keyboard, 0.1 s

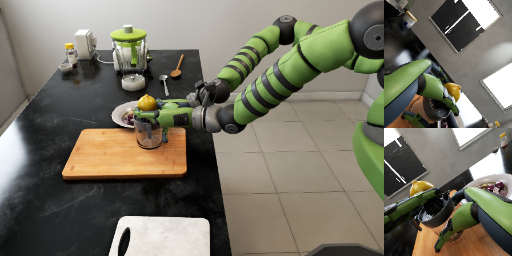R -118 532 818, -49 45 -75, -85 -5 52, 89, tips 15 -10 144, 23 94 144, 6 94 144. L -120 438 820, -64 14 76, 77 0 64, 38, tips 16 -4 146, 15 -79 144, 6 -36 67. Camera 585, 0 53 85, 100 0 0

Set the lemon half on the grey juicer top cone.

R> x2 thumb 0 -2 1 index 0 2 0 middle 0 3 0 L> z11 thumb 0 4 -1 index 0 -4 -1 middle 0 1 5
